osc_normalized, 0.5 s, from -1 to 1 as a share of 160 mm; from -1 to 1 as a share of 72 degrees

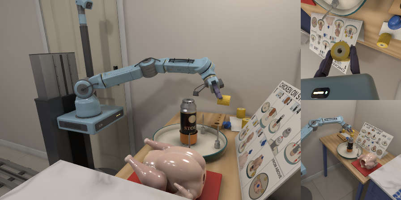R 834 33 164, 46 -51 -73, 0 82 -57, 43. Base. Camera 899 -835 401, -42 87 -26, 91 42 -5

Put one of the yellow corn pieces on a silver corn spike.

[-0.114, -0.310, 0.032, -0.444, 0.488, 0.348, -0.05, 0.000, 0.000, 0.000]
